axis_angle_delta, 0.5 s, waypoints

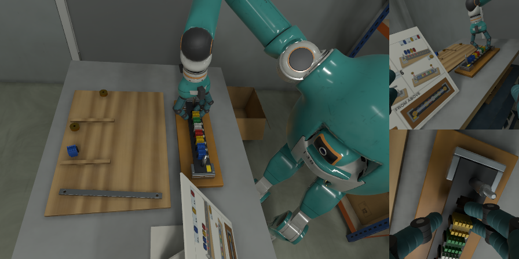R 341 -366 905, -9 5 -99, -96 25 10, 27, tips 0 -22 145, 12 19 146, -12 25 147. L 419 159 1069, 15 -97 -20, -96 -9 -28, 126, tips 0 75 145, 12 -74 147, -12 -74 147. Base. Camera 731 -62 1439, -51 -37 -78, -72 68 15

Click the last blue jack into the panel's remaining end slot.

right position: 0.2 -0.1 3.2; gripper: 3.6; thumb: 0.0 -0.4 0.1; index: 0.0 0.6 0.1; middle: 0.0 0.2 -0.1
left position: 0.0 0.0 0.0
base: 0.0 0.0 0.0
